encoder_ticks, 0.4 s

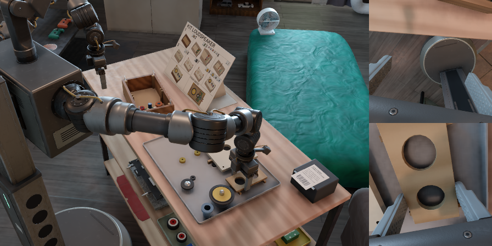R joints 103 69 -127 83 -66 8 -58, 450 -603 826, 0 0 -100, -30 -95 0, 70. L joints 120 13 -103 131 -66 17 2, 370 90 1002, 0 0 -100, -45 -89 0, 110. Torso joints 699. Base. Camera -399 -1089 1892, 57 52 -64, 68 -74 1
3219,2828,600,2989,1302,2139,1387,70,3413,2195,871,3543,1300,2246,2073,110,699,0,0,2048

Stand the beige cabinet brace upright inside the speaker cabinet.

3258,2839,611,3007,1257,2133,1387,60,3412,2195,871,3542,1300,2246,2072,110,699,0,0,2048
